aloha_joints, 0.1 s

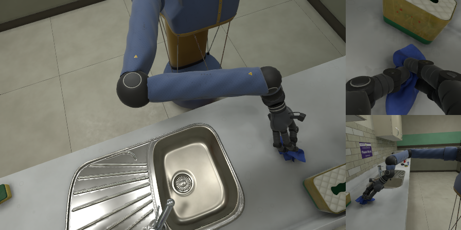R joints 91 28 -93 107 -59 -42 -143, 902 51 879, 72 23 -65, 44 -88 18, 0, tips 0 -2 175, 15 10 180, -15 27 175. Torso joints 545. Camera 955 -427 1727, -38 7 -92, 34 94 -6
[1.596, 0.483, -1.632, 1.874, -1.022, -0.733, -2.493, 0.00, 0.000, -0.002, 0.175, 0.015, 0.010, 0.180, -0.015, 0.027, 0.175, 0.545]

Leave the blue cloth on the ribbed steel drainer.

[1.566, 0.486, -1.646, 1.838, -0.945, -0.744, -2.567, 0.00, 0.000, 0.025, 0.158, 0.015, -0.020, 0.165, -0.015, 0.023, 0.174, 0.546]
